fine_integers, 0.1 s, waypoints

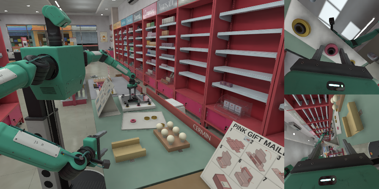R 412 -349 183, 22 96 -16, 0 -16 -99, 74. L 383 779 48, 0 0 -100, -67 -74 0, 56. Base. Camera 646 -1005 618, -8 95 -30, 100 8 -2
41233,-34926,18304,-17283,1560,-1924,7421,38327,77907,4761,-29263,11346,-43,5558,0,0,0

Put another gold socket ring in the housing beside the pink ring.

41241,-34901,18307,-17260,1546,-1935,7421,38424,77646,7775,-29268,11347,-45,5558,3,-35,-8
